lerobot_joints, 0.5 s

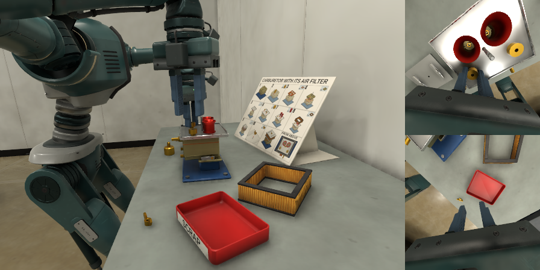R joints 111 85 -99 119 -82 99 151, 349 -383 232, -1 1 -100, 89 -45 -1, 31. L joints 92 4 -96 99 -89 83 -132, 359 -68 143, 0 0 -100, -72 -69 0, 23. Torso joints 400. Base. Camera 342 -826 295, 6 97 -25, 100 -8 -5
{"right_j1.pos": 111.0, "right_j2.pos": 84.9, "right_j3.pos": -99.3, "right_j4.pos": 118.9, "right_j5.pos": -81.9, "right_j6.pos": 99.3, "right_j7.pos": 151.4, "right_grip.pos": 29, "left_j1.pos": 92.1, "left_j2.pos": 4.1, "left_j3.pos": -96.5, "left_j4.pos": 98.6, "left_j5.pos": -88.9, "left_j6.pos": 83.4, "left_j7.pos": -131.7, "left_grip.pos": 21, "t1.pos": 400.4, "forward.pos": 0.0, "left.pos": 0.0, "turn_left.pos": 0.0}

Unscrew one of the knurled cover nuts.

{"right_j1.pos": 110.2, "right_j2.pos": 84.8, "right_j3.pos": -97.8, "right_j4.pos": 118.7, "right_j5.pos": -81.6, "right_j6.pos": 99.9, "right_j7.pos": 151.5, "right_grip.pos": 29, "left_j1.pos": 92.9, "left_j2.pos": 4.2, "left_j3.pos": -96.5, "left_j4.pos": 98.6, "left_j5.pos": -87.9, "left_j6.pos": 83.0, "left_j7.pos": -63.4, "left_grip.pos": 13, "t1.pos": 396.9, "forward.pos": 0.0, "left.pos": 0.0, "turn_left.pos": 0.0}
